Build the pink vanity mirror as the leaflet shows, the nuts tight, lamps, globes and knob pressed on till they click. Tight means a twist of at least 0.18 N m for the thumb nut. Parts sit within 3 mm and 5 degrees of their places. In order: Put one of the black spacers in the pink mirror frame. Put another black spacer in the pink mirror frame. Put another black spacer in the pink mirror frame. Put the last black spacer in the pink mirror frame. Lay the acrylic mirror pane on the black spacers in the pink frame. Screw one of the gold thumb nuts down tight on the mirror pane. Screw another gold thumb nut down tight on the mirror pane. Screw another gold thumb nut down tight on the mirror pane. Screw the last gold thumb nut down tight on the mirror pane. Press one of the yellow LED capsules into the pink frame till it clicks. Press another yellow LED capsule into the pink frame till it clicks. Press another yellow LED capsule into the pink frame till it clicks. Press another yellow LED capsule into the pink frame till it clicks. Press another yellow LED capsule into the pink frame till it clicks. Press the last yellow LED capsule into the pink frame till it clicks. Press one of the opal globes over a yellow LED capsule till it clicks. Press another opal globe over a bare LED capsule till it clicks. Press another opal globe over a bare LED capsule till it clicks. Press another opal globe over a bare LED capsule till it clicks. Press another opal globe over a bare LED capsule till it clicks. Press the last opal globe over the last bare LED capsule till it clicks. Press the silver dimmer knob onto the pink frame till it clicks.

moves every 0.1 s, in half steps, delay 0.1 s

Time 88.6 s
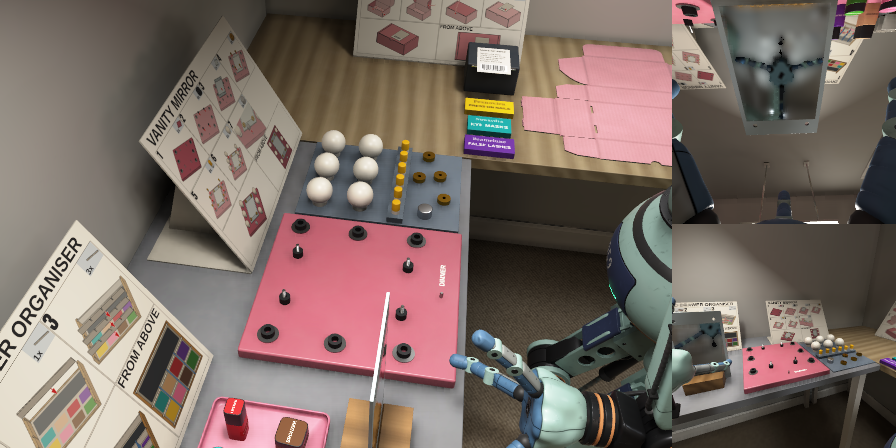C543 R532666355402496517487450414142t500391627i595555629m405555629e592584362

R467498509503502499500t500503503i497498502m503498502
R448498515t500503502i498499502m503498503
R437498516503502499500t500500499i500500499m500500499
R433498514t500501500i499500500m500500499
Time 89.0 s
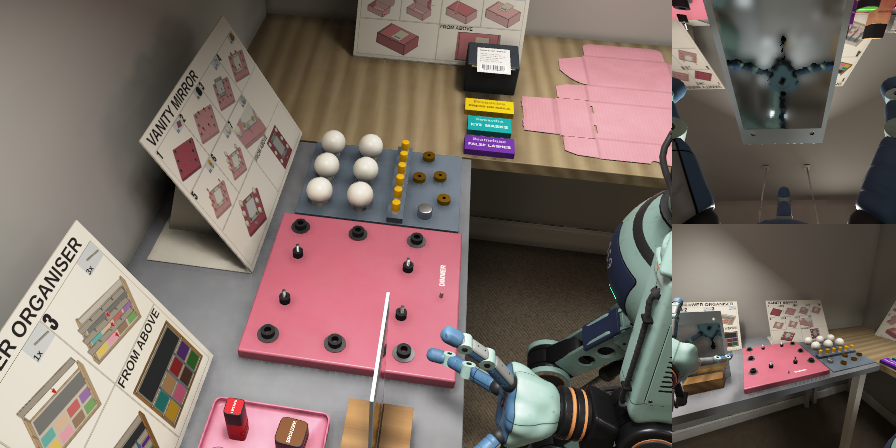C543 R523666357402496518486451414142t500395630i592553632m409552632e588583365

R438500514501502498500i500500499m499501499
R447500511
R461500507500500500500
R476500506i502501499
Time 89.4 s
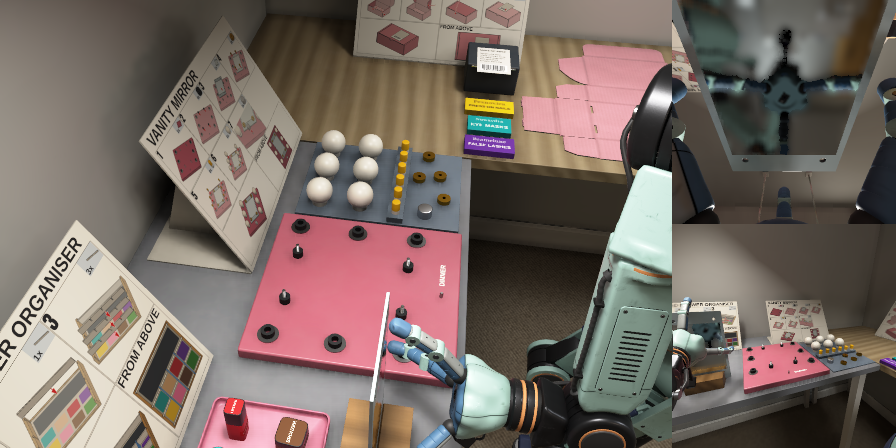C543 R510666360402497520484451414142t500395630i590552633m409553632e581584371

R489500502
R496500501
hold
Rt500505505i494497504m505497504
Rt500511509i489494508m511494508
